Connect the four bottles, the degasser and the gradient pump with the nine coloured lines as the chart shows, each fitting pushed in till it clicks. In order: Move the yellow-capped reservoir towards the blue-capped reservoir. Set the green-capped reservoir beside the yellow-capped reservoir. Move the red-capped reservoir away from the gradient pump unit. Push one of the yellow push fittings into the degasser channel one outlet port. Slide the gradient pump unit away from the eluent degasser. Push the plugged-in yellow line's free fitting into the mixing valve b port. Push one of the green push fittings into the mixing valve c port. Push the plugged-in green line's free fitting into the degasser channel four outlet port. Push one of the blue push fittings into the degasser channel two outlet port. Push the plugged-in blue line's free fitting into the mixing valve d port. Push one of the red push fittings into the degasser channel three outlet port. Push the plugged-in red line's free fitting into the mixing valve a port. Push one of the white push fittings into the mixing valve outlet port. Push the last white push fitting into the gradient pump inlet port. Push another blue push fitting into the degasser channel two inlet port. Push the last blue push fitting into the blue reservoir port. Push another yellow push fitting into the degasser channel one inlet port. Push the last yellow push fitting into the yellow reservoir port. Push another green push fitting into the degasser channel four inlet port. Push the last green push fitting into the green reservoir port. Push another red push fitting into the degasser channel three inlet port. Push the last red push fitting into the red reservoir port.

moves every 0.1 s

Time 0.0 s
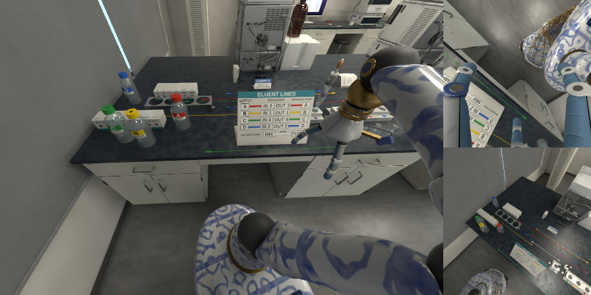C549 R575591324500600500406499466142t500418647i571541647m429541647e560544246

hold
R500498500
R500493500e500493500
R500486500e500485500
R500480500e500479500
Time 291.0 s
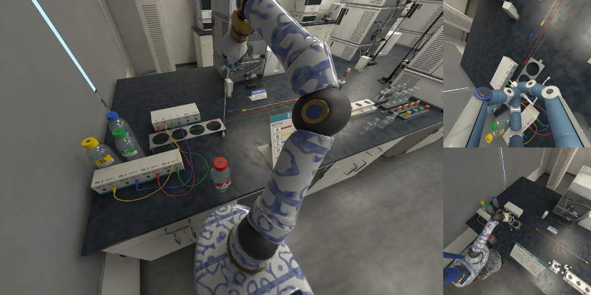C549 R502559413479579557527561425000t500498638i510503644m490503643e545543310

hold
hold
hold
hold
hold
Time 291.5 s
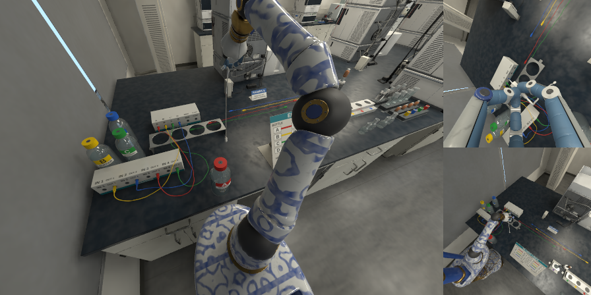C549 R502559413479579557527561425000t500498638i510503644m490503643e545543310

hold
hold
hold
R501505504
R501511509
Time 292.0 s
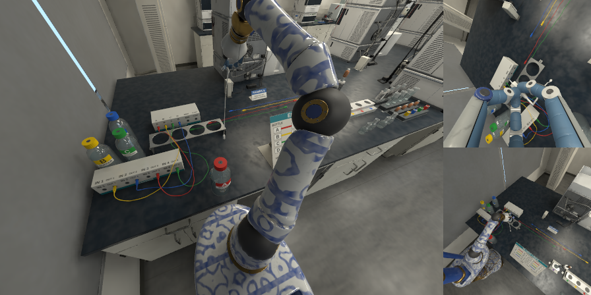C549 R502559414479579557527561425000t500498638i510503644m490503643e545543310

R502517514e506508511
R502523517e507510513
R502528519
R501532519
R499534517
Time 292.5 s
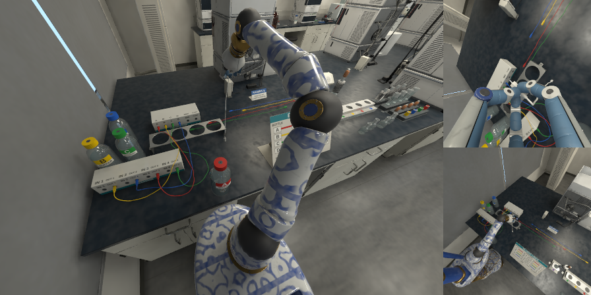C549 R502574424479580557528560425000t500498638i510503644m490503643e548548317

R497535514
R491535508
R484534503
R478531499
R474527496501500500500
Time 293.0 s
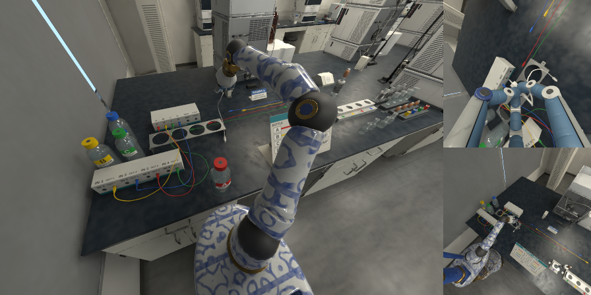C549 R495592426479580557527561425000t500498638i510503644m490503643e548550320

R471525494
R469523493
R468523495
R469522495e487503509
R469523496
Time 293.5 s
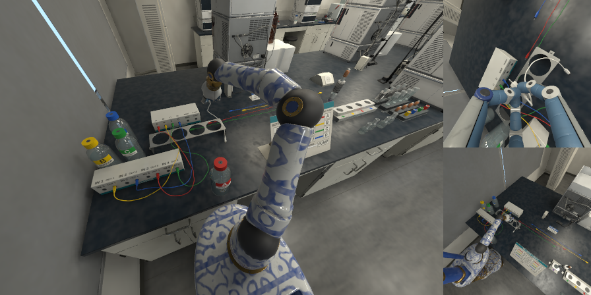C549 R478605423479579557528561426000t500499638i510503644m489502643e542550322

R470523497
R469524499
R470525501
R472526504
R473527506
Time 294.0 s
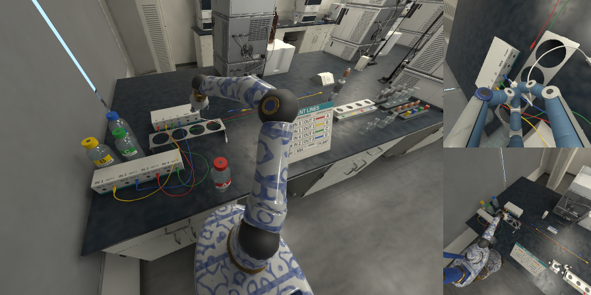C549 R463618424479579557528561426000t500499638i510503644m489502643e533553329

R474528508
R476529509
R477529512
R479529513
R482526513
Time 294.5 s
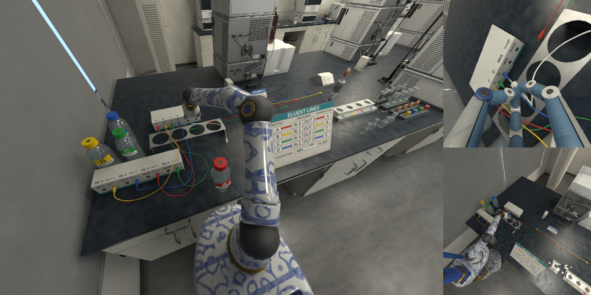C549 R451632429479580557528561425000t500499638i510503644m489502644e522563338

R485522512
R489518510
R491514508
R495509506
R497506504
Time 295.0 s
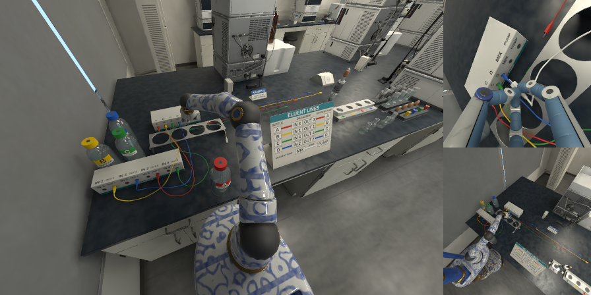C549 R445642434479580557528561426000t500499638i510503644m489502644e516570343

R499502502
hold
hold
hold
R496505511
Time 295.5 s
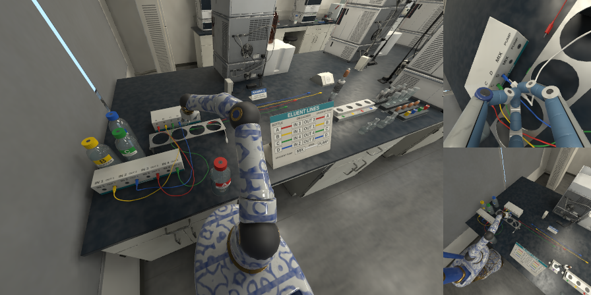C549 R445642435479579557528561426000t500499638i510503644m489502644e515571344

R492513524
R489525535499500501500
R490532538
R493535530
R496532519
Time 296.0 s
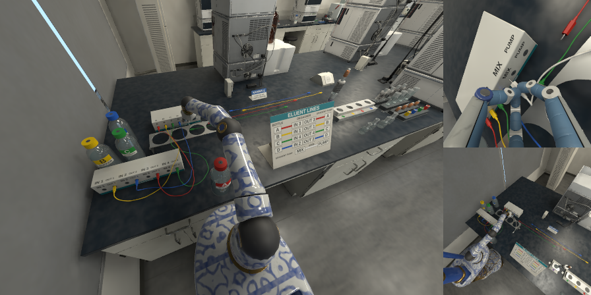C549 R440657450479580556528560425000t500499638i510503644m489502644e505592351

R498524511
R499516507
R499507503
R500502501
hold
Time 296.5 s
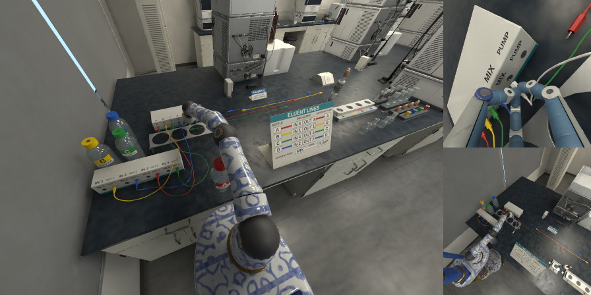C549 R440663453478579557528561425000t500499638i510503644m489502644e501600352

hold
hold
R499502501499498499500
R497505502498497499500
R496507503498497500500
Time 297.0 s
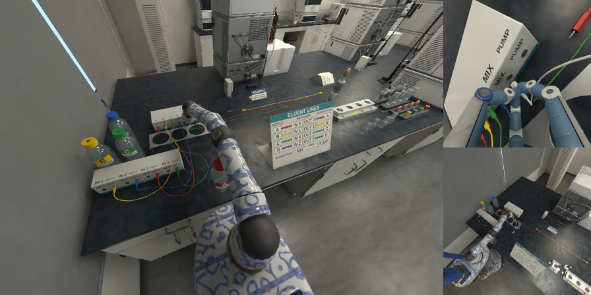C549 R439664453478581555530559425000t500499638i510503644m489502644e499603352

R497507502499497500500
R499507502
R499505502501499500500
R498504502
R498503503502500501500
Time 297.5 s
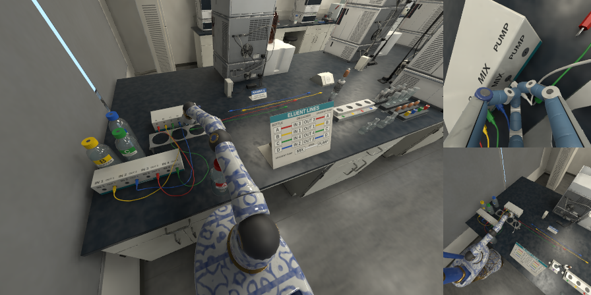C549 R438667455476580554532559426000t500499638i510503644m489502644e496607352

R498501503503500501500
R499499503503500501500
hold
hold
hold
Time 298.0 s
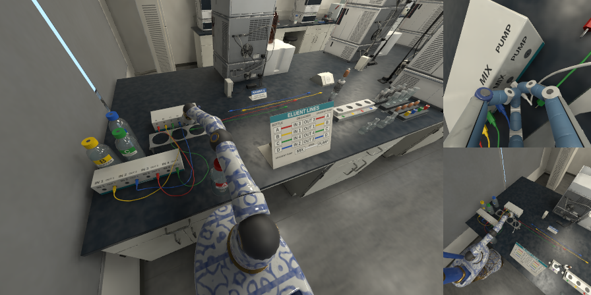C549 R437667455475579557531562428000t500499638i510503644m489502644e497607352

R499499502
R499499503501500500500
R499500504502500501500
R499501504503500501500
R498500505504500501500
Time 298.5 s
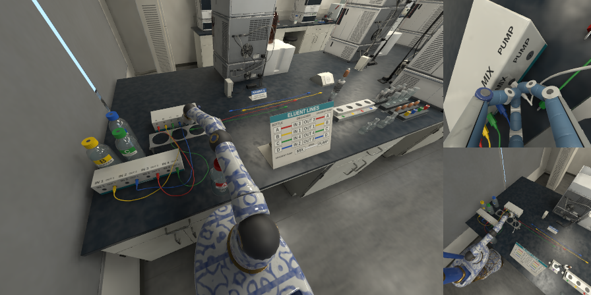C549 R437667457475577559531564430000t500499638i510503644m489503644e497608352

R497500506504500501500
R498500507504500502500
R498500506504500502500
hold
hold
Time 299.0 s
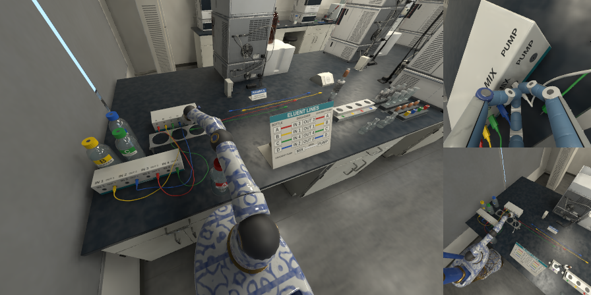C549 R436667458473574562530568433000t500500637i510504644m490504644e498607353

R499500502500500500500t500511493
R499499500t500505498i475487482m525488482
Rt500493505i491496495m510497495
R500498500t500482509i505504502m496505502
R501490498t500477509i510508503m490509503
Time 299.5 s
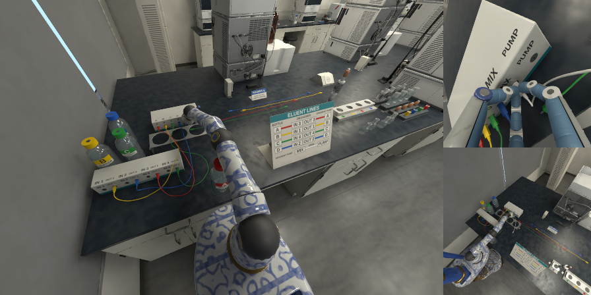C549 R436666458473574562530568433007t500491643i511505645m489505644e498606352

R503480494t500481506i512509503m489510503e514481502
R507472487500501500500i508506502m491506502
R512470480499503500500t500493501i503502500m497502500
R518474471498509499500t500498500m500499500
R522479466496515498500i499499500
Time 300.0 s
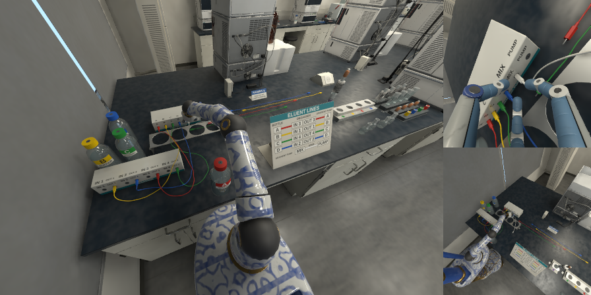C549 R442653448479574564524567430031t500476647i520512647m480512647e508587351

R525486464494522498500t500501500
R525490465493528499500
R524493467493530500500
R525495468492531500500
R525497470492532500500
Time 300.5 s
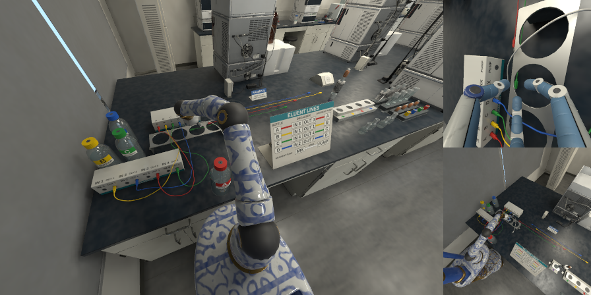C549 R457649431510581557485558420030t500477647i520511647m480511647e506570342

R525497472492532501500
R525497474492532502500e496498498
R526497476493532502500e499501500
R526497479493533503500
R525497481493533504500
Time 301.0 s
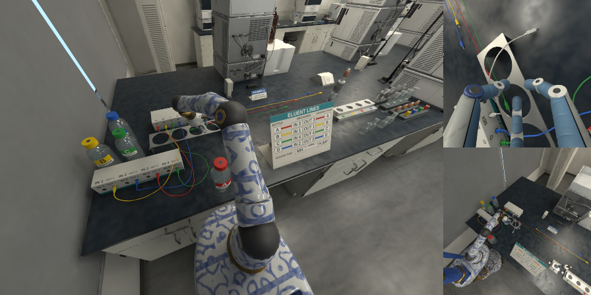C549 R471647418532588535439547437030t500477647i520511647m480511647e505568340

R525497484494533505500
R524498487495533505500
R523498490496533506500
R523497493497532506500
R523497496497533506500
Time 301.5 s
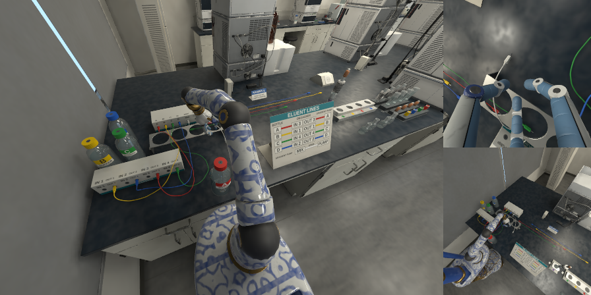C549 R482646412536593511411537475030t500477647i520511647m480511647e507569341

R521497498498533507500
R519497501499532507500
R519497504500532507500
R517497508501532507500
R516498510502531506500
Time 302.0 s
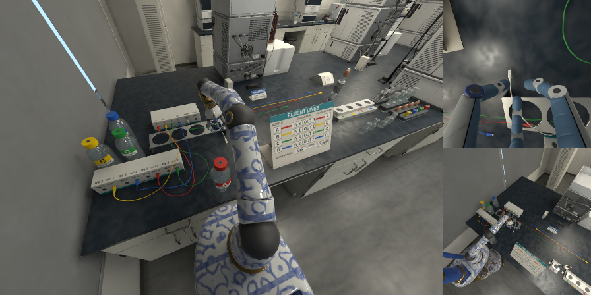C549 R491644413524597492408525531030t500477647i520511647m480511647e512574345

R515499512502528505500
R514501515503524504500
R513504516502516503500
R510507514501508502500
R505508510
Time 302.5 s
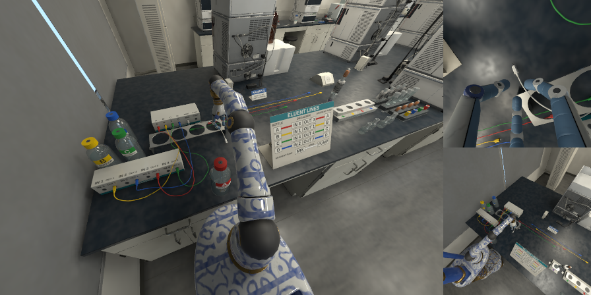C549 R498646421513598488424518563030t500477647i520511647m480511647e514583350

R502508505
R501505502
hold
hold
hold
hold
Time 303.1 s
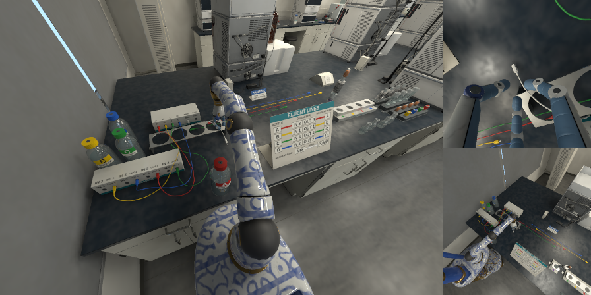C549 R498648422513598489424518563030t500477647i520511647m480511647e514586351

R502501498502505501500
R505503495504511502500
R509504491507519505500e530466486
R511507488509525507500
R510511488508523507500
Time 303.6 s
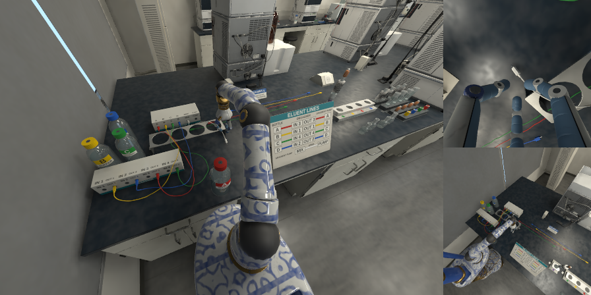C549 R502651418504600497445505584030t500477647i520511647m480511647e524573346

R507515491505516505500
R504516496503508503500
R502514499
R501508500
R500503500
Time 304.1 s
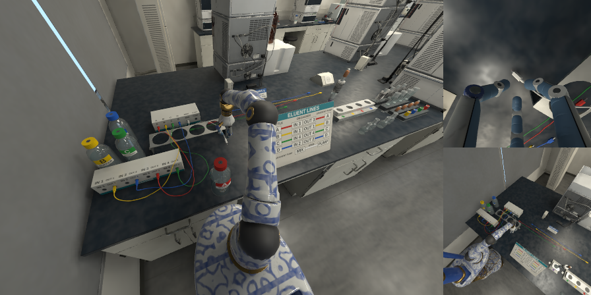C549 R504658416500600500455500589030t500477647i520511647m480511647e528569343

hold
hold
hold
R500505501498501500500
R501511501497501499500
R501515501497501499500
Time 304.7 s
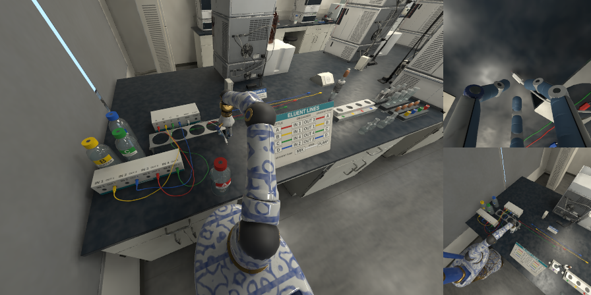C549 R504661417501600497455503589030t500477647i520511647m480511647e528572344

R501514501497500499500
R500514500497500500500
R500514500497501500500
R500514500
R500513500
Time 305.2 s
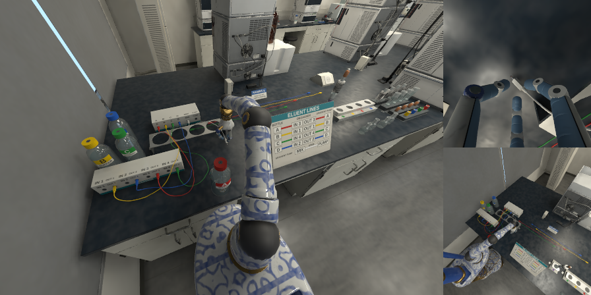C549 R504668417501600493456507590030t500477647i520511647m480511647e527578348

R500512499
R501509499
R501506499
hold
R500501500
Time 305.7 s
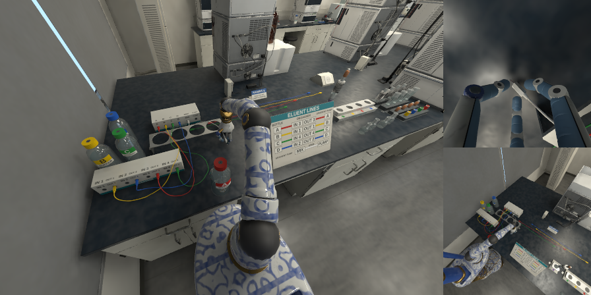C549 R504672416502600493456507590030t500477647i520511647m480511647e527579348

hold
Rt500501499i498499499m502499499
Rt500507497i491495496m509495496
Rt500502500i497498500m502499500
Rt500505498i493496497m506496497
Rt500512495i485491492m515492492
Rt500501500i499499500m501500500
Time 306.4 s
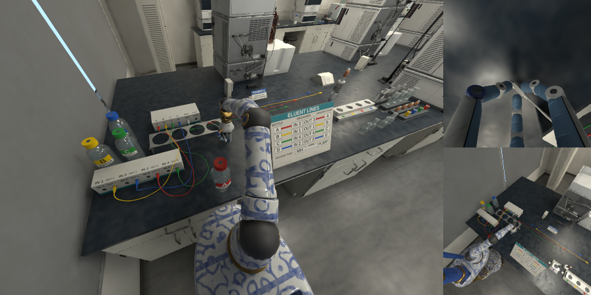C549 R504672416502600493456507590012t500484644i511506644m488507643e527579348

Rt500505499i493496497m507496497
Rt500510494i482492488m518491488
Rt500521487i472485477m527485478
Rt500516490i475488480m525488481
Rt500507496i478492485m521492485
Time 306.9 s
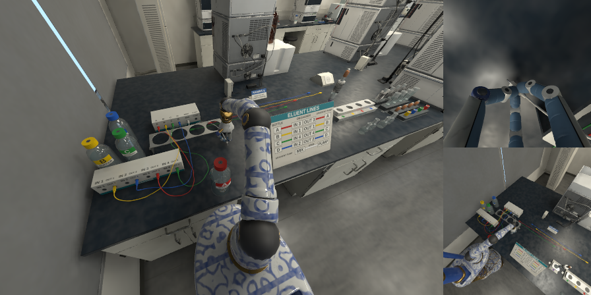C549 R504672416501600493456507590001t500495639i510502643m489502643e527579348

Rt500503498i482494488m518494488
Rt500510493i473489478m527489479
Rt500512492i471488476m529487476
Rt500513491i471487475
Rm529487475
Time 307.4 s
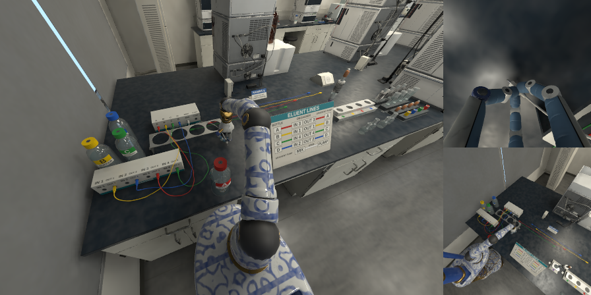C549 R504672416501600493456507590001t500495639i510501643m490502643e527579348

hold
hold
hold
hold
hold
hold
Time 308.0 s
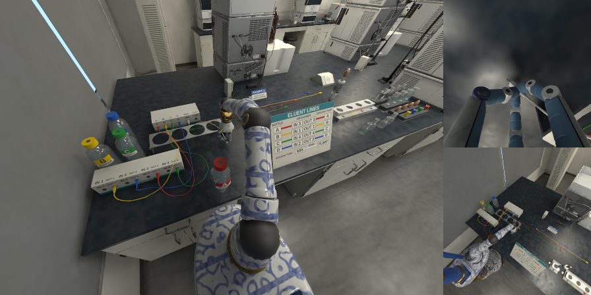C549 R504672416501600493456507590000t500496638i510501643m490502643e527579348

hold
hold
R498491504
R494480508500499500500
R489468513500497500500
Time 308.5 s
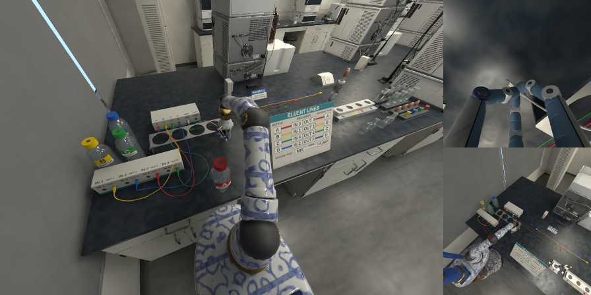C549 R502667419501600493455507589000t500496638i510501643m490502643e526579349

R484461516501493500500
R479459518503485501500
R476460517505478502500
R477466515506472502500
R478473513506469502500
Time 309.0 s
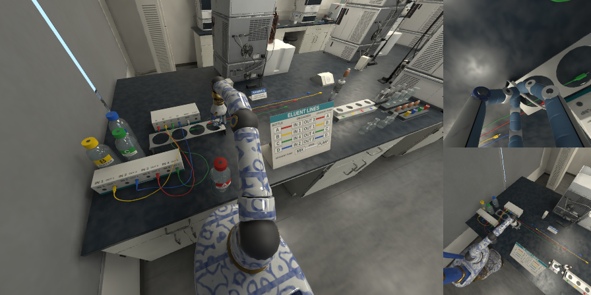C549 R491647428500600501426499568000t500496638i510501643m490502643e517582350

R479479512507469501500
R481483512508469500500
R482487511508468499500
R483491511508468499500
R484496511508469498500
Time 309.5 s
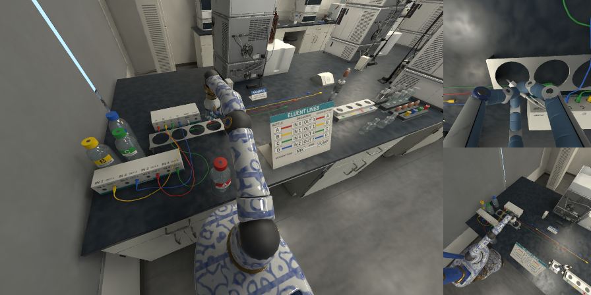C549 R481640434496599513401494516000t500496638i510501643m490502643e512583349

R485499511509469497500
R486503510509469496500
R487505510509469496500
R488508510509469495500e507500500
R489511510510470494500
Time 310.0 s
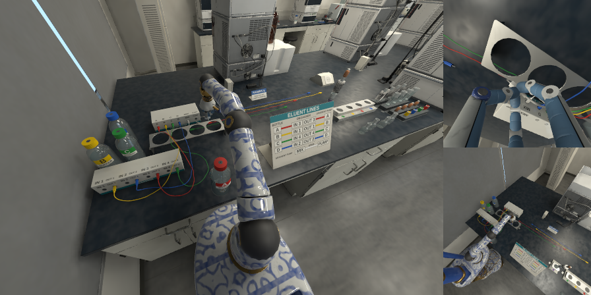C549 R474643440493597525409504459000t500497638i510501643m490502643e512583349

R489511510510470494500
R489511509510470493500
R489512510510470492500
R489512510510471491500
R488511509511471491500
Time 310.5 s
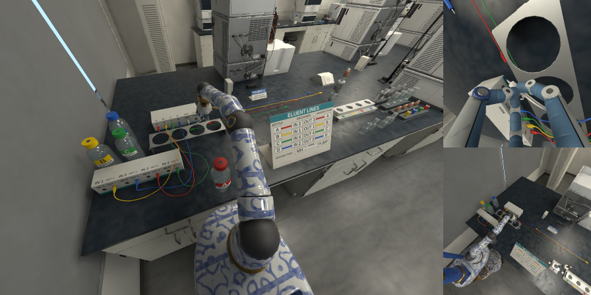C549 R468649445490592537445526420000t500497638i510501643m490502643e513584350

R488510509511471490500
R488508509511472489500
R486507509511472488500
R485506510511473488500
R484507511511474487500
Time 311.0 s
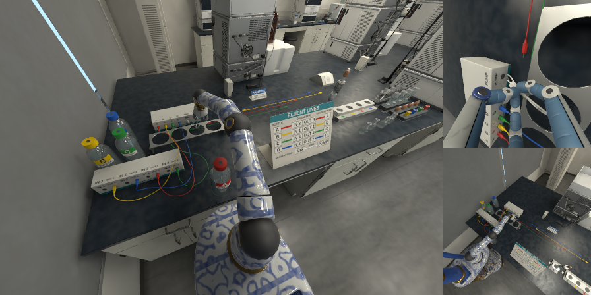C549 R461652450486587547493547412000t500497638i510501643m490502643e512587351

R483511512510477488500
R483515514509481490500
R486519513506488494500
R490520511503495498500
R495516508
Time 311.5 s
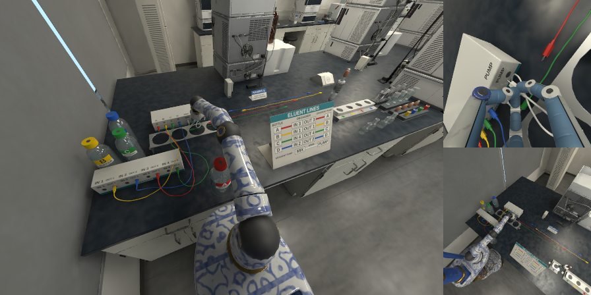C549 R453662456484583553525556421000t500497638i510501643m490502643e504598353

R497511504
R499506502
hold
hold
hold
hold
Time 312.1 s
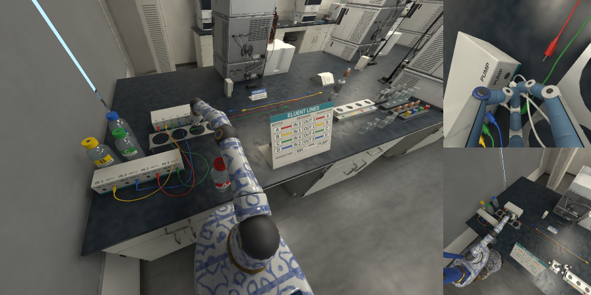C549 R452664457484583554525556421000t500497638i510501643m490502643e502602353

R500501502
R500503503501501500500
R499505503
R500504504502502500500
R500504503
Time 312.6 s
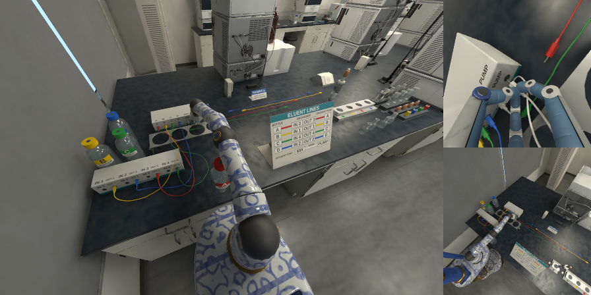C549 R452665459485582555524557422000t500497638i510501643m490502643e501604353

R499505502
R498504502501500501500
R498503503502500501500
R499501503503500501500
R499500503503500501500
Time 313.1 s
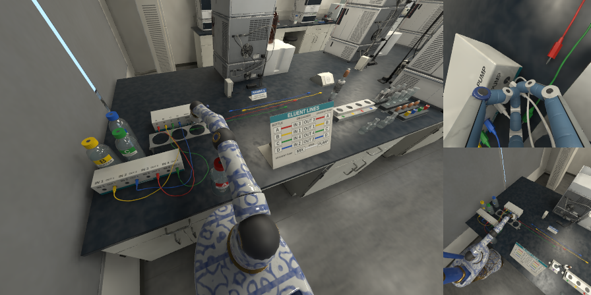C549 R452667460484580558523560423000t500497638i510501643m490502643e500606353

hold
hold
hold
hold
R499500502501500500500
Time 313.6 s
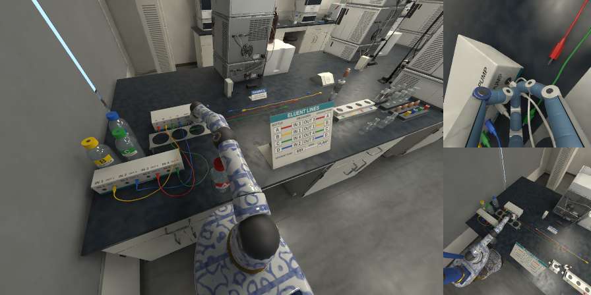C549 R451667461484579559522561424000t500497637i511501643m490502643e501605353

R499500503502500501500
R499500504503500501500
R499500504
R498500505503500501500
R498501506504500502500
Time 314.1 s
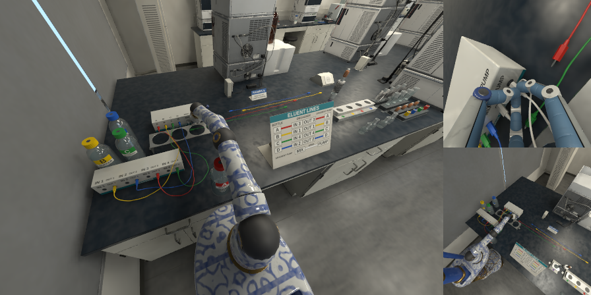C549 R451667462483578561522563426000t500498637i511501643m490503643e500606353

R498500507504500501500t500509494
R498500507503500501500
hold
hold
R500500502t500506496i472488477m526486478
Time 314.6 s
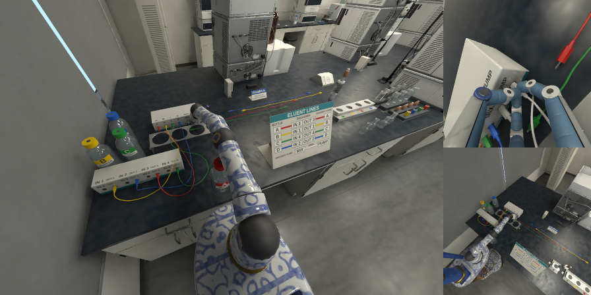C549 R450667464482575564520566428000t500499637i511502643m490504643e500606354

R500499500500500500500t500501500i478492484m520490485
Rt500496503i484495490m514493491
R500498501t500495504i487496492m512495493
R501490500t500492505i492499496m507498496
R501479498t500486507i502505501m498503501
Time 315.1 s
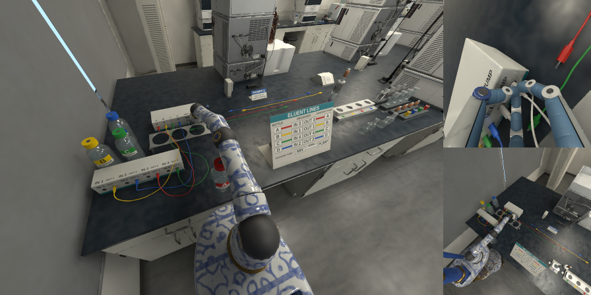C549 R451666463482575563521566428003t500495640i511502644m490505644e501604353

R503465494t500483507i508508503m492506503
R504460488t500487504i511509504m488507504e517463495
R506470480t500493502
R509484472i504503501m495503501
R511494467
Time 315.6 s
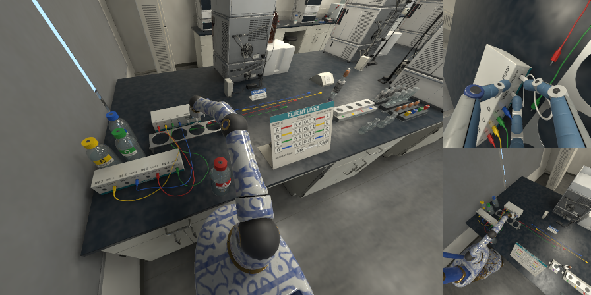C549 R453651455482574564520567428028t500478647i519511646m481511646e510584350

R511499467
R510501471
R509501477
R506501484
R504501489
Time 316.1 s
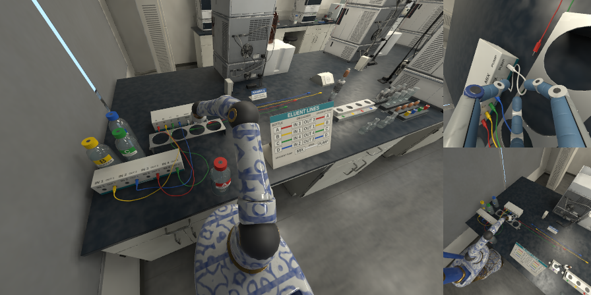C549 R458651442482574564520567428029t500477647i519511646m480511646e514569343

R502501494
hold
hold
hold
R500499500
